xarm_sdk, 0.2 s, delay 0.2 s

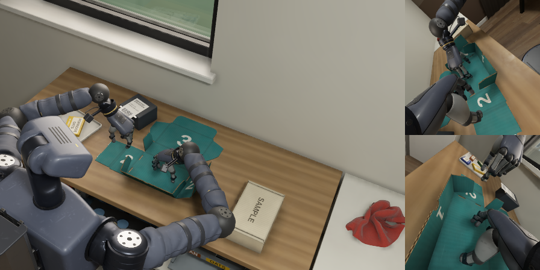R 566 -4 796, 1 0 -100, 21 98 1, 74, tips 15 1 124, 24 93 125, 6 88 125, -10 40 65, -22 40 58. L 532 177 882, 1 11 -99, -17 98 11, 27, tips 15 -17 125, 16 -74 126, 6 -44 72, -10 -40 64, -21 -39 58. Base. Camera -409 -649 2160, 64 33 -70, 52 -85 8
right.set_servo_cartesian([566.1, -4.4, 796.5, 179.7, 0.7, 167.9])
right.set_gripper_position(658)
right.move_thumb(14.8, 1.3, 124.2)
right.move_index(23.6, 92.7, 125.5)
right.move_middle(6.2, 88.5, 124.5)
right.move_ring(-9.6, 40.3, 64.7)
right.move_little(-21.5, 39.9, 58.2)
left.set_servo_cartesian([531.7, 176.6, 881.5, 173.9, 1.7, -170.6])
left.set_gripper_position(241)
left.move_thumb(15.3, -16.7, 124.7)
left.move_index(15.7, -74.2, 125.6)
left.move_middle(6.1, -43.6, 71.8)
left.move_ring(-9.8, -40.4, 63.8)
left.move_little(-21.0, -39.1, 57.7)
base.move(0.0, 0.0, 0.0)

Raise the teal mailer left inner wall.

right.set_servo_cartesian([564.9, -8.3, 776.4, 180.9, 0.2, 168.1])
right.set_gripper_position(648)
right.move_thumb(15.4, 2.8, 124.9)
right.move_index(23.6, 90.8, 125.5)
right.move_middle(6.2, 90.5, 125.3)
right.move_ring(-9.6, 40.4, 64.9)
right.move_little(-20.9, 39.9, 57.6)
left.set_servo_cartesian([543.2, 207.8, 874.1, 184.8, 0.2, -171.9])
left.set_gripper_position(352)
left.move_thumb(14.6, -6.2, 121.2)
left.move_index(14.6, -85.0, 118.5)
left.move_middle(6.1, -43.5, 74.5)
left.move_ring(-9.7, -40.3, 66.6)
left.move_little(-21.3, -38.9, 60.2)
